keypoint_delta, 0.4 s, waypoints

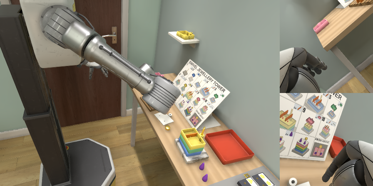R 188 641 789, 13 99 -5, 93 -14 -34, 3, tips 16 37 134, 17 65 135, 7 47 80, -11 43 71. L -266 717 1184, 11 99 9, -95 13 -28, 104, tips 9 10 133, 25 -112 135, 7 -113 135, -11 -113 131. Base. Camera 1550, 4 58 81, 100 -6 0

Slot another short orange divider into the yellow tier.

R462523588504499507498500526t500500500i500500500m500500500r500500500 L500500500500500500500500500 B500500500
